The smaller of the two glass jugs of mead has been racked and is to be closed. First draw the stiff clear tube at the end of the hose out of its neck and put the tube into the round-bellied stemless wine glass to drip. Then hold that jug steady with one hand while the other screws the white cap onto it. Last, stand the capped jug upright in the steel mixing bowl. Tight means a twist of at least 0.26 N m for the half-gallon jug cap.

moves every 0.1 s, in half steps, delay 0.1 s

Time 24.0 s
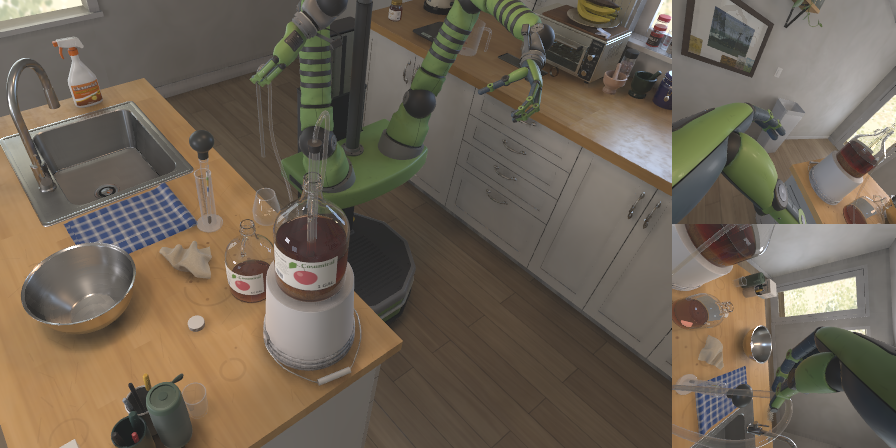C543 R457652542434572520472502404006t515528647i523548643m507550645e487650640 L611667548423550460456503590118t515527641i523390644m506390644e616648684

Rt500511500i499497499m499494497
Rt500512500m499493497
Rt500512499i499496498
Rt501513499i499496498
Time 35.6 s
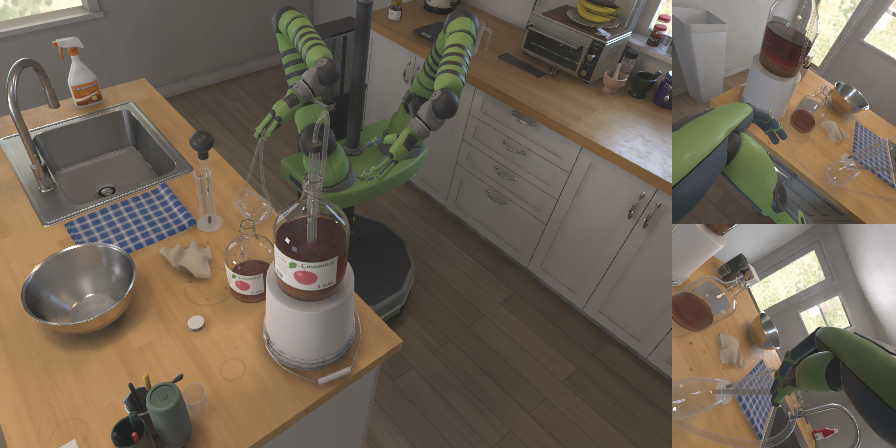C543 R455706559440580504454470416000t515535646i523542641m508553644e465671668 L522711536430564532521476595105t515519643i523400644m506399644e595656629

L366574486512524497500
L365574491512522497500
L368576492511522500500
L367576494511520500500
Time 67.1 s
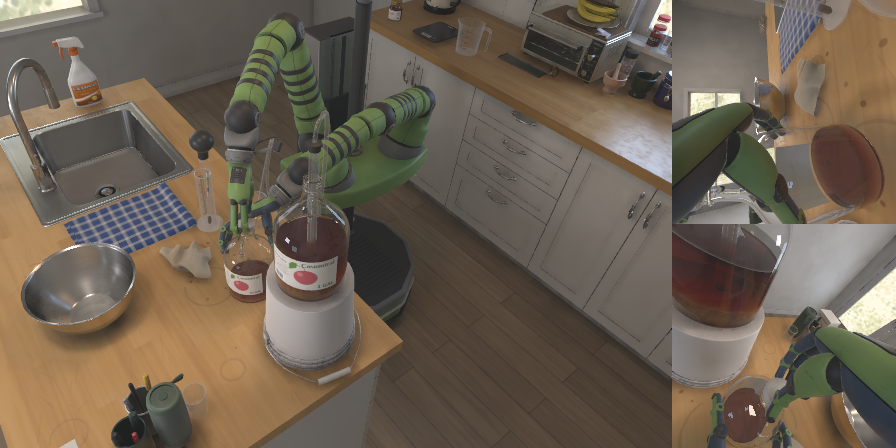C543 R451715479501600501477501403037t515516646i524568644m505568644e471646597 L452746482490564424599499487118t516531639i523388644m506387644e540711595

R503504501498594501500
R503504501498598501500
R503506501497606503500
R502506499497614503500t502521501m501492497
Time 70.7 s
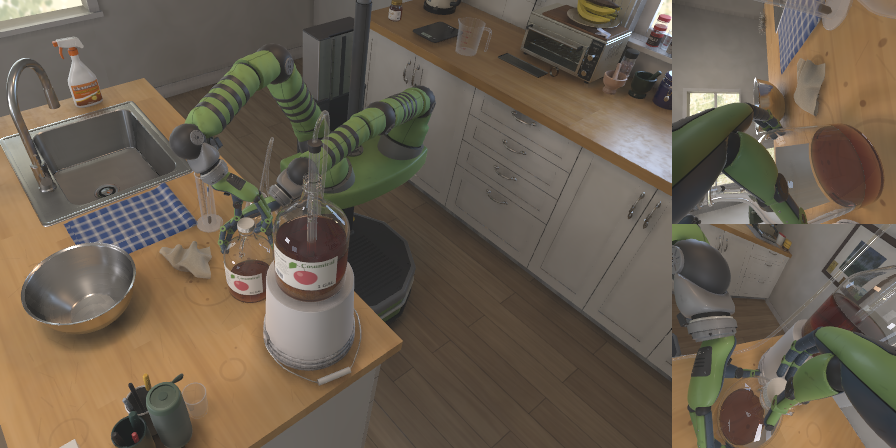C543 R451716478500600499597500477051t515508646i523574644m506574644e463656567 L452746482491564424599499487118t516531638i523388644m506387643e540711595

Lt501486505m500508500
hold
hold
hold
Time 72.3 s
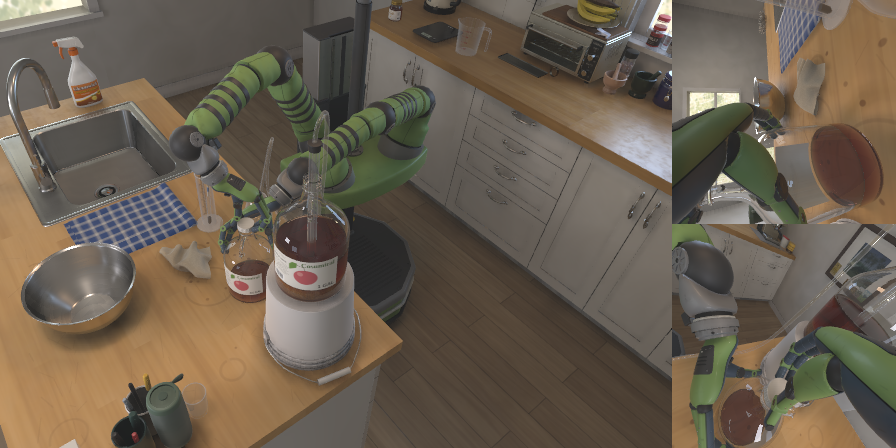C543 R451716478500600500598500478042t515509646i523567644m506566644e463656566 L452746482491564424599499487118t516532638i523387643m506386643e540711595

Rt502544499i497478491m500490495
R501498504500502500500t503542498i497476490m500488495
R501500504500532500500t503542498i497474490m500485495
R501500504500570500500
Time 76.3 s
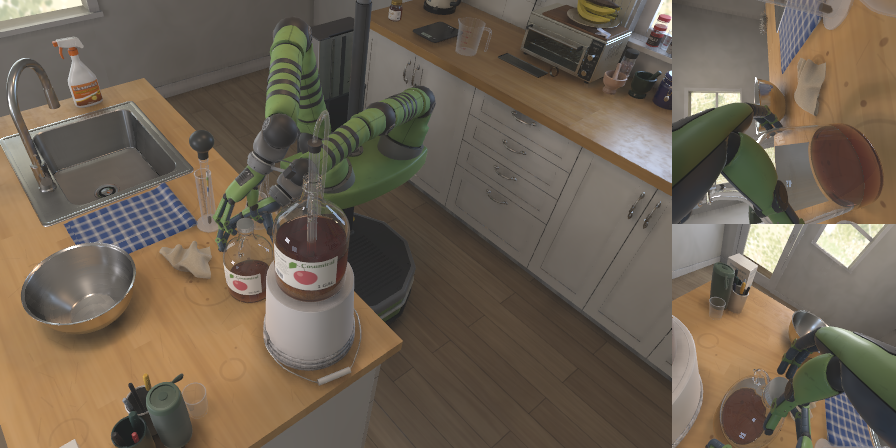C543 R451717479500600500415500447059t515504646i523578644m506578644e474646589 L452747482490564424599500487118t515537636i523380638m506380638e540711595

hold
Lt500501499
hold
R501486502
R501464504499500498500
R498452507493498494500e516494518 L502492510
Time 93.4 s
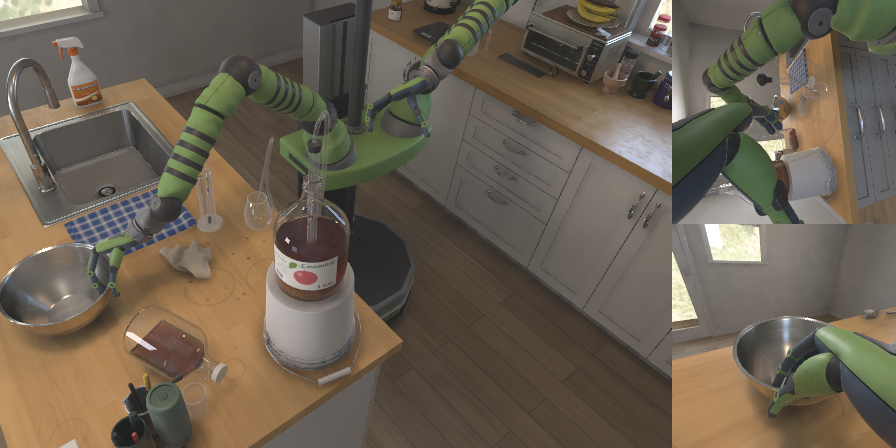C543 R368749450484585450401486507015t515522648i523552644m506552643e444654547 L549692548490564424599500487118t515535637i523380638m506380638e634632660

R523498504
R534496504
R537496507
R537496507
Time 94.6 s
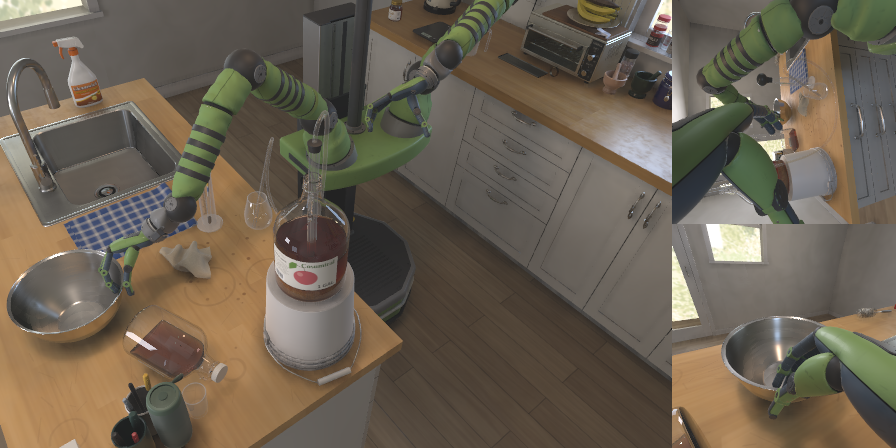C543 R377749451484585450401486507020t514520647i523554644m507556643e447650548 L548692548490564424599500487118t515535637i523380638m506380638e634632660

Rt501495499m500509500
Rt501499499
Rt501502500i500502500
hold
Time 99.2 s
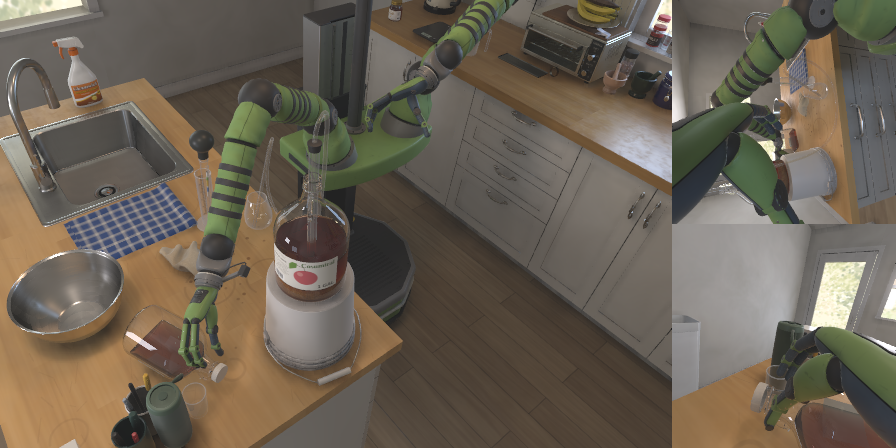C543 R437754408518581444454456423051t515508646i523574644m507574643e457662531 L548692548490564424599500487118t515535637i523380638m506380638e633632660

R507526484
R505518490
hold
hold
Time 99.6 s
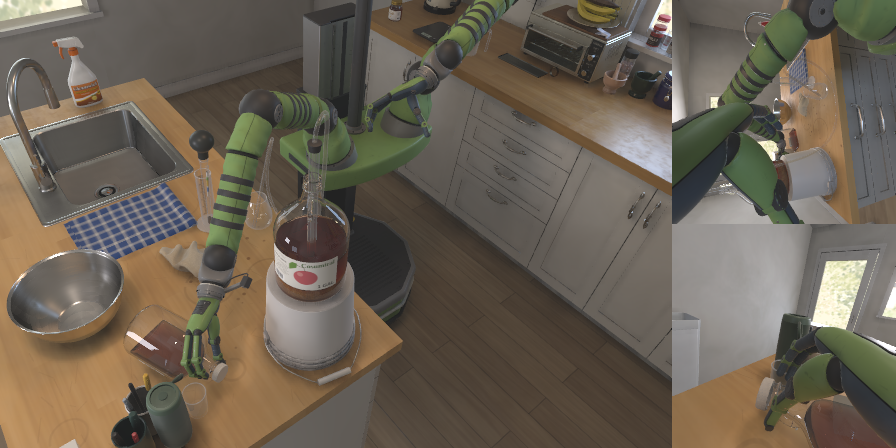C543 R438759404518581444454456423052t515507646i523574644m507574643e458667527 L549692548490564424599500487118t515535637i523380638m506380638e633632660

Rt499500500i500497500m500498500
Ri500495500m500496500
Ri500495500m500496500
Ri500495500m500496500
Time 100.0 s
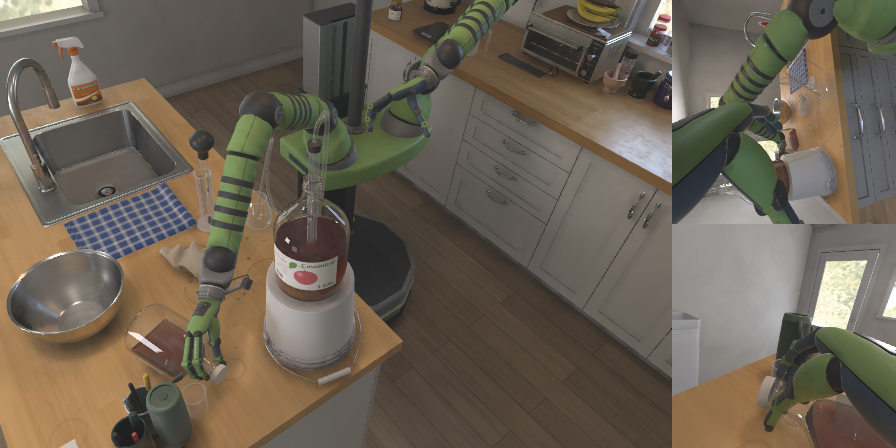C543 R438759404518581444454456423049t515507646i523571644m507572643e458667527 L549692548490564424599500487118t515535637i523380638m506380638e633632660

Ri500495500m500496500
Ri500495500m500496500
Ri500499500m500496500
Rt500500499i500501500m500496501
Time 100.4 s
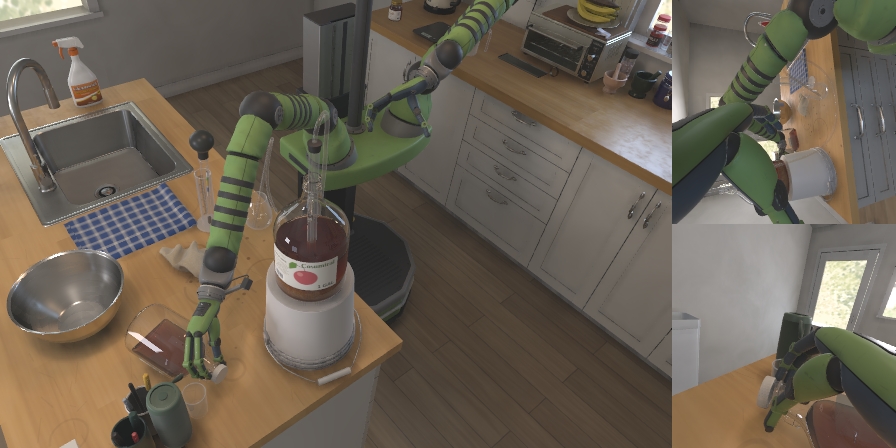C543 R438759404518581444454456423044t515506646i523565644m506566643e458667527 L549692548490564424599500487118t515535637i523380638m506380638e633632660

Rt500500499m500496501
Rt500506501i499495498m500499499
Rt500521502i498484495m499494496
Rt501537501i497477491m499489494
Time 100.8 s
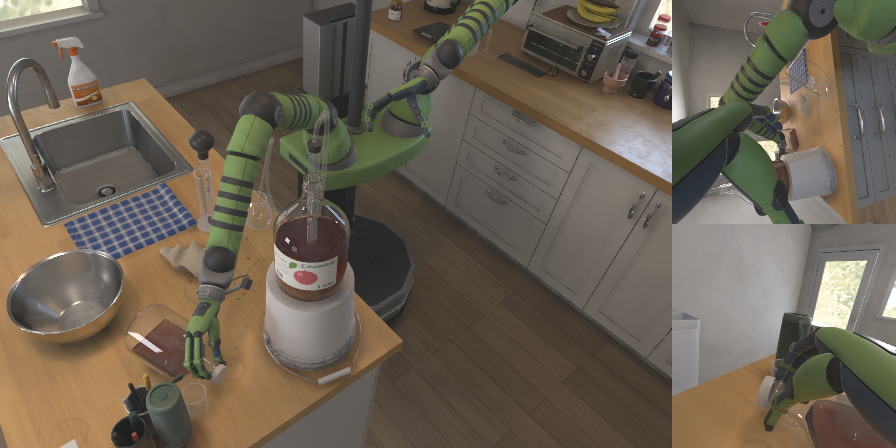C543 R438759404518581444454456423042t515508646i523565643m507564644e458667527 L548692548490564424599500487118t515535637i523380638m506380638e633632660

Rt501541499i497477491m499487494
Rt500539499i498476491m500484494
Rt500538498m500483493
Ri498475490
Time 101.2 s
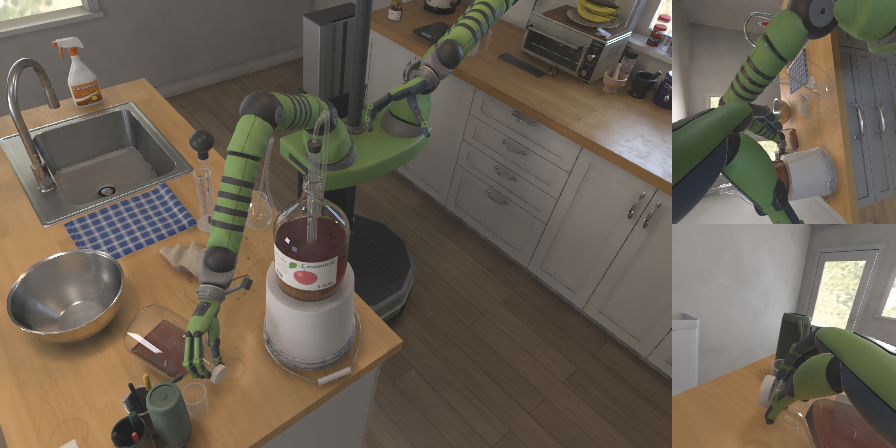C543 R438759404517580443453456423034t516515648i522563643m506565644e458667527 L548692548490564424599500487118t515535637i523380638m506380638e633632660

Rt499536497m499482492
hold
hold
R501482502498500494500
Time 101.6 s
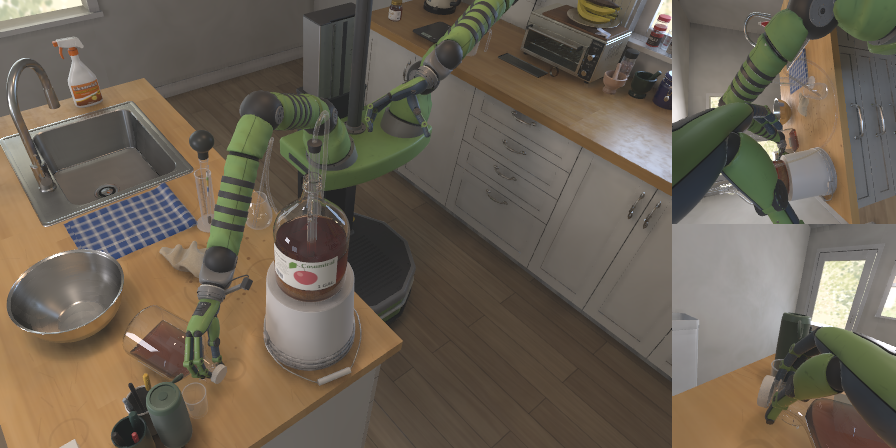C543 R438759404517580443453456423034t516514647i522562643m507564644e459667527 L548692548490564424599500487118t515535637i523380638m506380638e633632660

R501464502494500490500
R501440502489504483500
R503418501486506480500
R503406503486508475500i498477491
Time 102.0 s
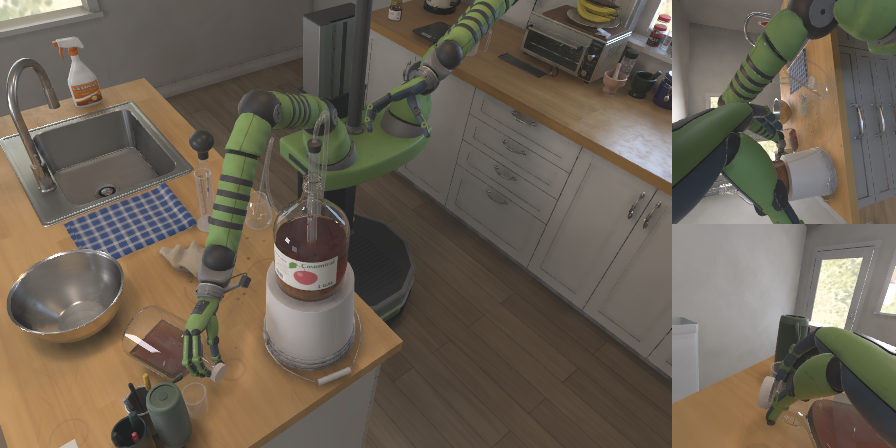C543 R438755404521577440449457426034t514513647i522562643m507564645e457664529 L548692548490564424599500487118t515535637i523380638m506380638e633632660

R503406503488510475500
R503406503490512474500
R501408504492514475500
R497408508493514472500
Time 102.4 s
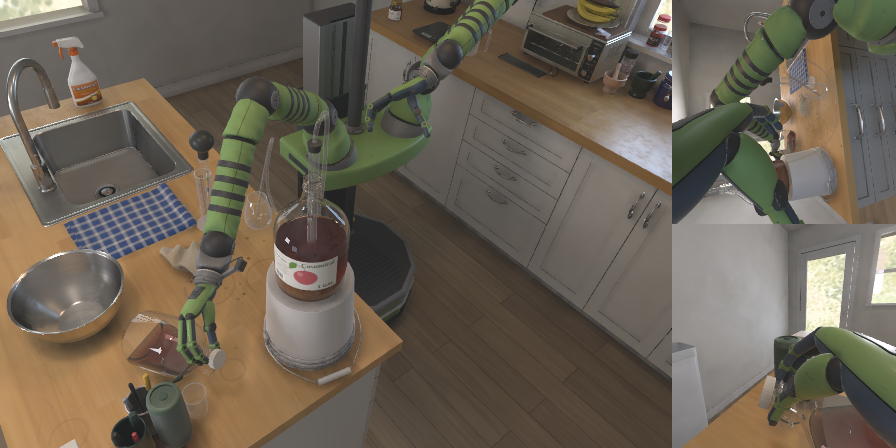C543 R439741404528570434439460432034t511514647i523561643m507565646e456658534 L548692548490564424599500487118t515535637i523380638m506380638e634632660

R487410511493516471500t506537499i497479492m499481490
R476422516492518469500
R470436516492522469500
R465452514491526471500
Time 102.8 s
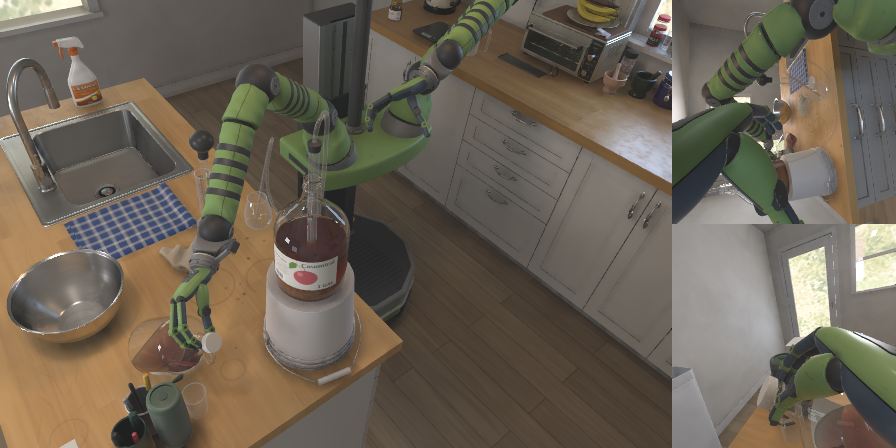C543 R437728404532562429427468439033t511514647i522560643m507564645e455653540 L548692548490564424599500487118t515535637i523380638m506380638e634632660

R465464514490530476500t508537499
R464472517487534479500
R461480522486534480500
R459486527484536481500
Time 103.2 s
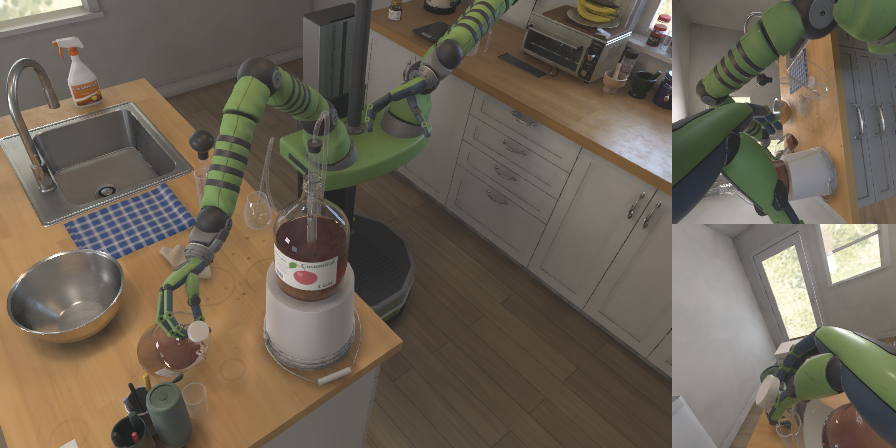C543 R431723406529553420415476454033t512514647i522561643m507564644e458650541 L549692548490564424599500487118t515535637i523380638m506380638e634632660

R458490529484536482500
R463492532483536483500
R465494535482534486500
R469496540480534487500
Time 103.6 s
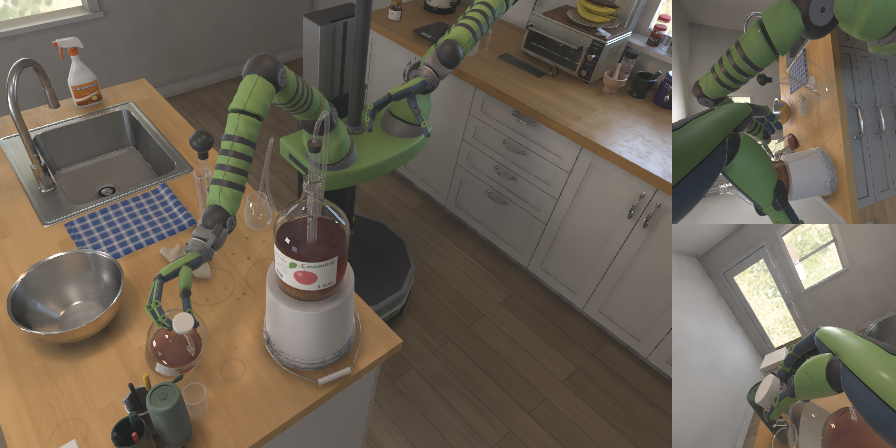C543 R425721409518543411406482472032t513514647i522561643m507563644e461649541 L548692548490564424599500487118t515535637i523380638m506380638e633632660

R472496543480534487500
R474496549478534487500t506537498m498483492
R474498553476534488500
R476502559473530487500
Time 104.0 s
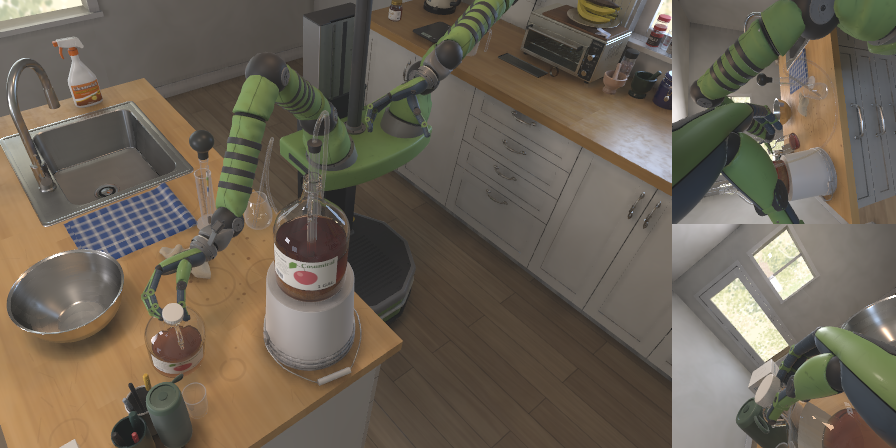C543 R419721415504531405401488492032t514514647i522561643m506563644e462648541 L548692548490564424599500487118t515535637i523380638m506380638e633632660

R479504562471526488500
R479506562471518488500
R480506557472512489500
R483504550477506492500
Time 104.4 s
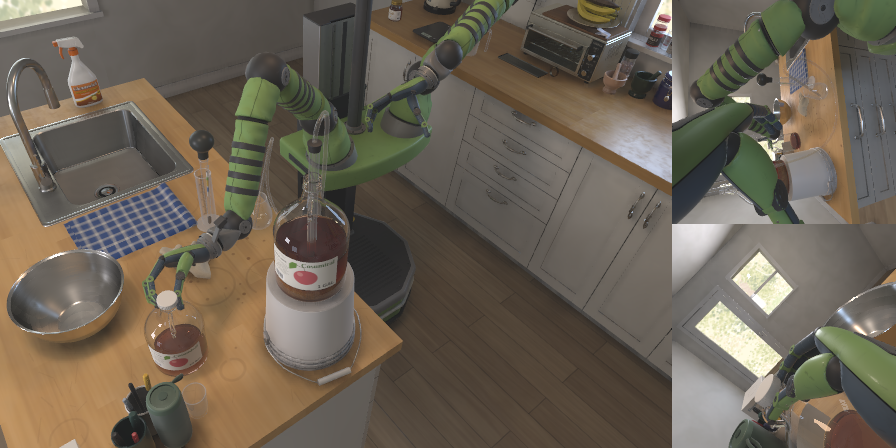C543 R415722424493517402400495506033t514514647i521560643m506563644e461649541 L548692548490564424599500487118t515535637i523380638m506380638e633632660

R486502540480502493500
R493498526
R496496517
hold
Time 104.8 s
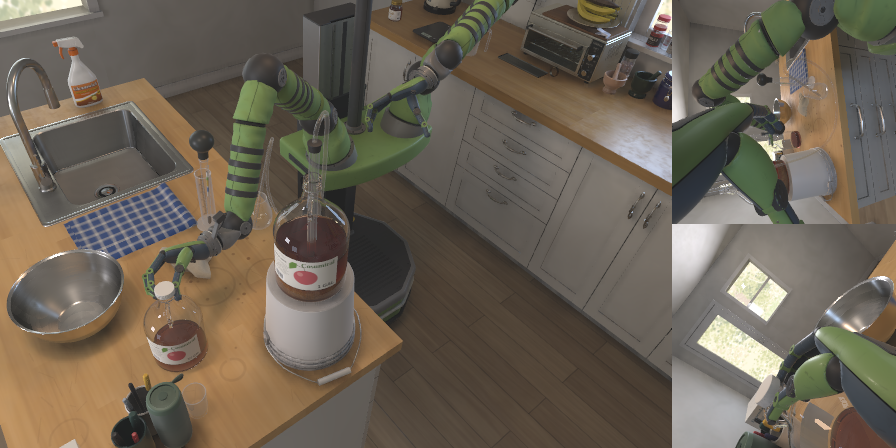C543 R413723429492507401400500508032t514514647i521560643m506563644e460649541 L548692548490564424599500487118t515535637i523380638m506380638e634632660

hold
hold
Rt506537499i499481493
R500498504t504528500i499485495m499488494
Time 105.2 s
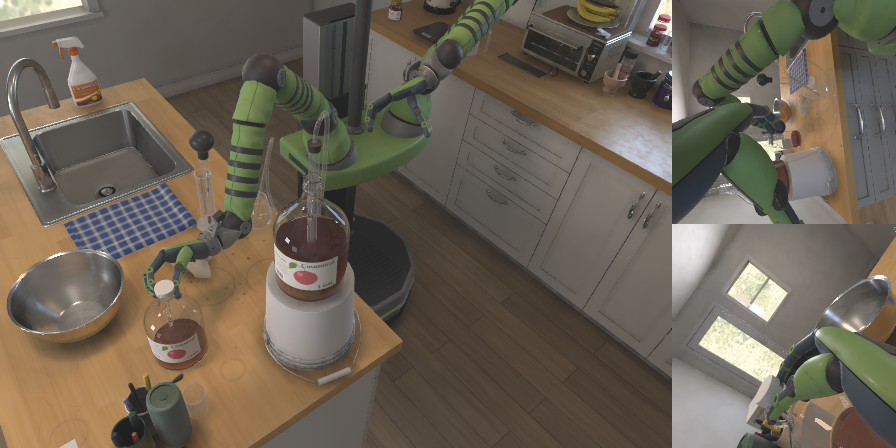C543 R413723429492507401400500508032t514514647i521560643m506563644e460649541 L548692548490564424599500487118t515535637i523380638m506380638e634632660

Rt501509500i500495498m500496498
Rt500499500i500500499m500501500
Rt500499500i500501500m500501500
Rt500499501i500502500m500502500
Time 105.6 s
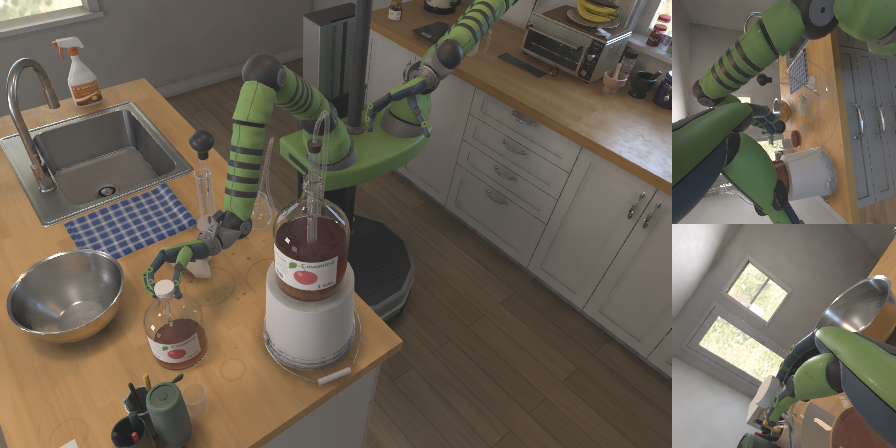C543 R413723430492507401400500508037t513511646i522562644m506564644e460649541 L548692548490564424599500487118t515535637i523380638m506380638e634632660

Rt500499500i500502500m500502500
R501498502t501496500i500508500m500507500
Rt501490499i501516500m500511500
Rt501492499i501513500
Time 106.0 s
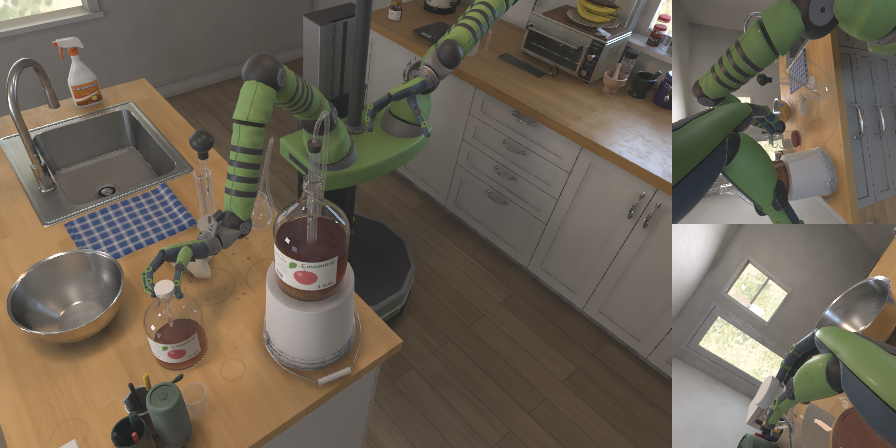C543 R413722430492507401400500508046t514508647i522568644m506570644e460650541 L548692548490564424599500487118t515535637i523380638m506380638e633632660

Rt501497499i501505500
Rt501502499
R501496502506500500500t500504500
R500494500513498499500t500503500
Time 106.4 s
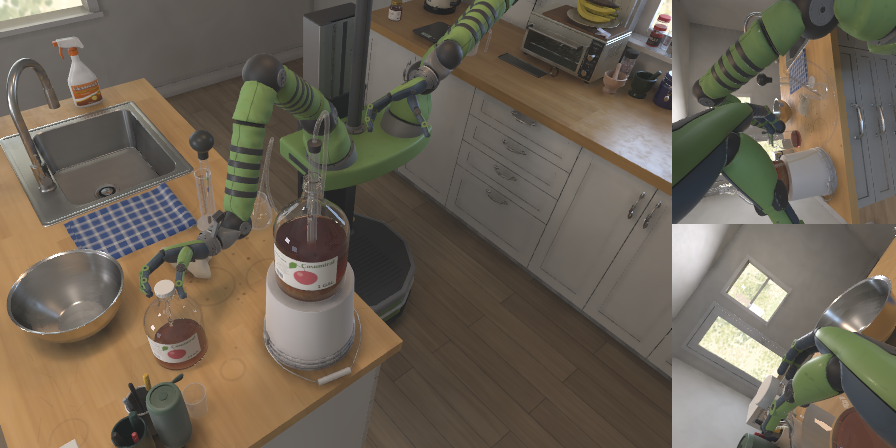C543 R413723429492507401400500508058t515503645i523577644m506576644e460649541 L548692548490564424599500487118t515535637i523380638m506380638e633632660

R501490497523496499500t500501500
R500490496530494499500
R500488494536492499500
R500488494540490497500
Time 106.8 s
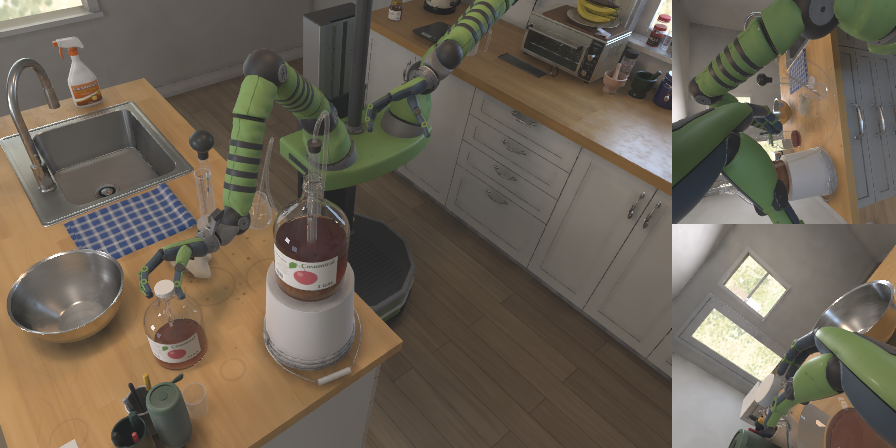C543 R413723429494519402400499506056t515505646i523576644m506577644e460646544 L548692548490564424599500487118t515535637i523380638m506380638e633632660

R501486491538490498500
R502488493536492499500
R502490493528494500500
R502492495522494500500
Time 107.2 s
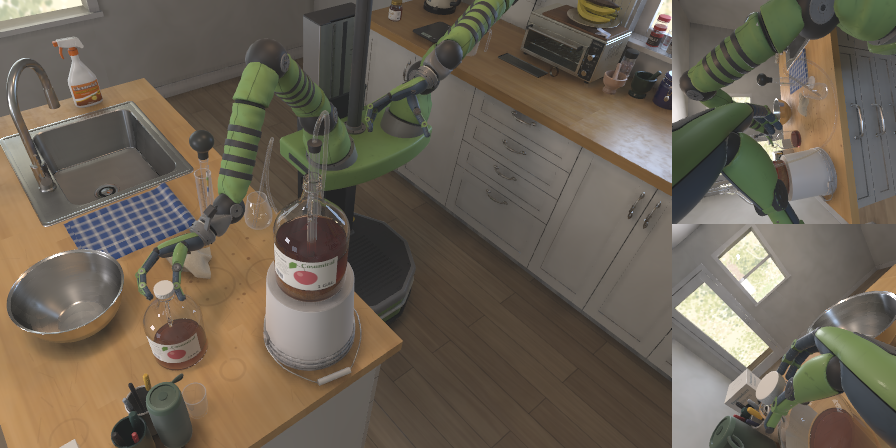C543 R413723427499538408400500501056t514505646i523576644m506577644e462642548 L548692548490564424599500487118t515535637i523380638m506380638e633632660

R501492497513496499500
Rt502499500
hold
hold
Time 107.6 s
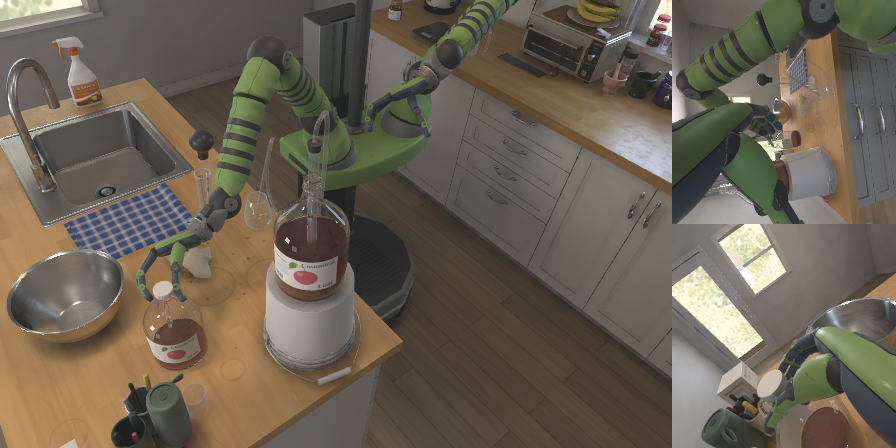C543 R413723427501545411400500499057t514505646i523576644m506577644e462642549 L548692548490564424599500487118t515535637i523380638m506380638e633632660

hold
R497498499t502501500
R496498495t501500500i500497500m500496499
R496498495i500495500m500494499
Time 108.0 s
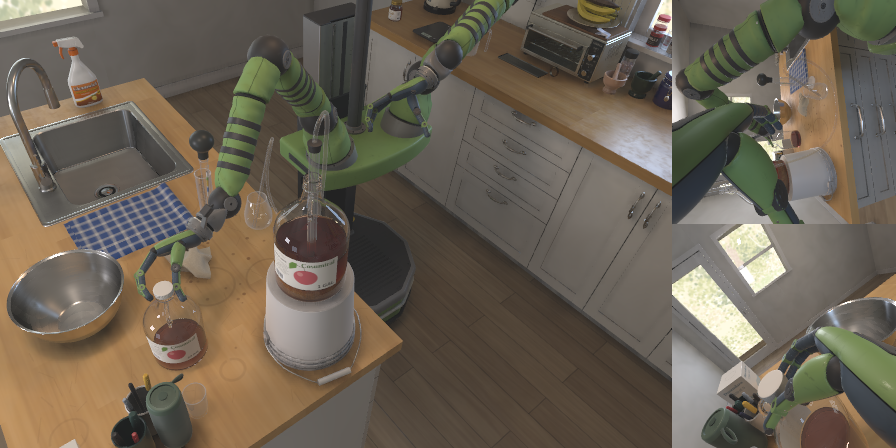C543 R413722427501545411400500499057t515504645i523576644m506577644e462642549 L549692548490564424599500487118t515535637i523380638m506380638e633632660

Ri500495500
Ri500495500m500495500
Ri500495500m500496500
Ri500495500m500496500
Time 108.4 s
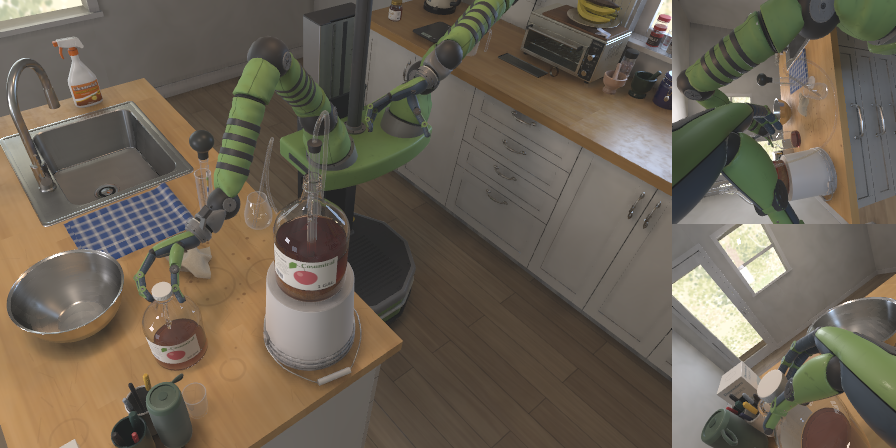C543 R413723426501545411400500499050t515504645i523569644m506569643e462642548 L549692548490564424599500487118t515535637i523380638m506380638e633632660

Ri500495500m500495500
Ri500495500m500501500
Ri500495500
Ri500495500
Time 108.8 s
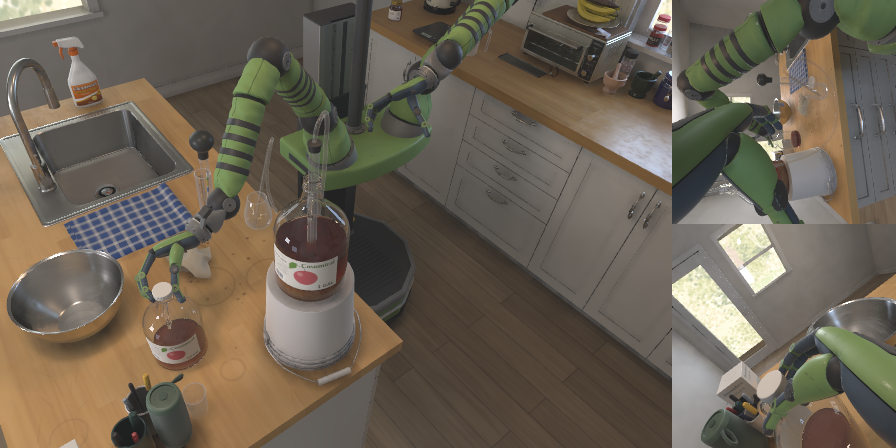C543 R413723426501545411400500499047t515503645i523563644m506568644e462642548 L548692548490564424599500487118t515535637i523380638m506380638e633632660

Rt500509502i500495498m500496499
Rt501523503i498488495m500491498
Rt502538502i497480491m500487496
Rt503540500i497477490m500487495
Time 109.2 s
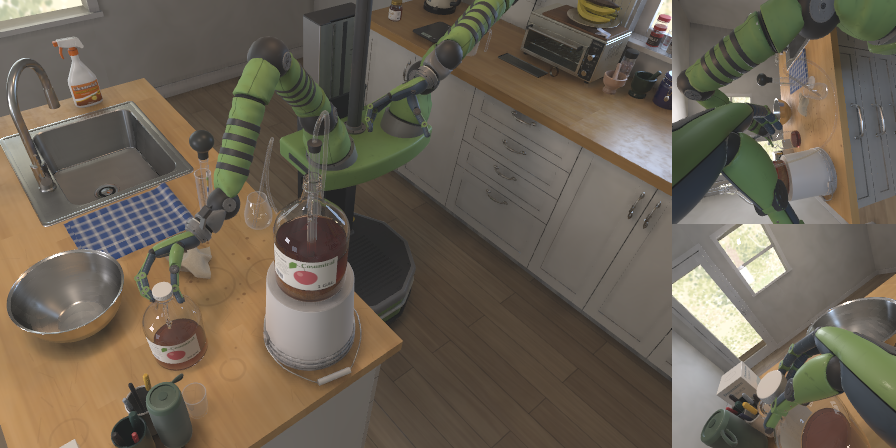C543 R413723426501545411400500499040t513509647i523562644m506566643e462642548 L548692548490564424599500487118t515535637i523380638m506380638e633632660

R501494502t505537498i497473488m499483494
R503480501t506534498
R501464502
R501450502t507534499
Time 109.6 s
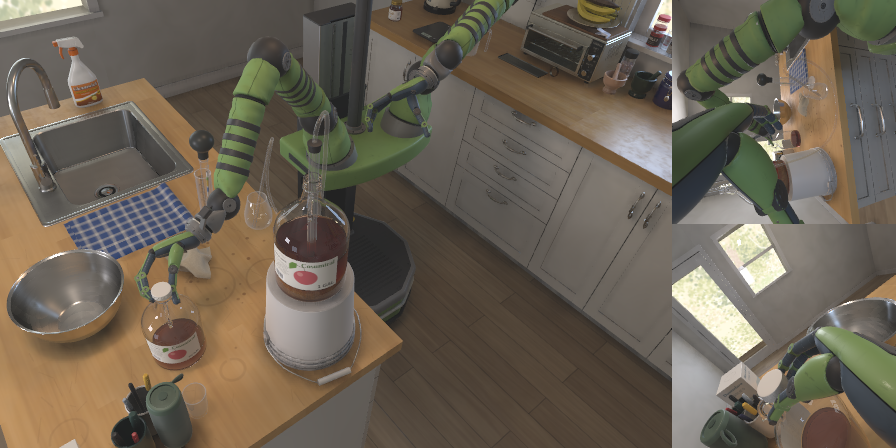C543 R413722426501545411400499499035t511514647i525562644m506567644e463642548 L548692548490564424599500487118t515535637i523380638m506380638e633632660

R500444504
R499452509
Rt508534499
hold
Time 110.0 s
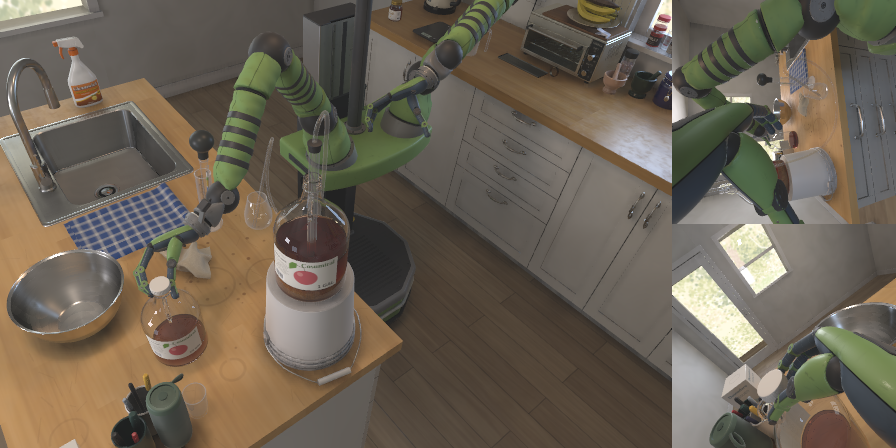C543 R413717425501545411400500499034t512514648i524562644m506566644e463640551 L549692548490564424599500487118t515535637i523380638m506380638e634632660

R500488504502500499500
hold
hold
hold
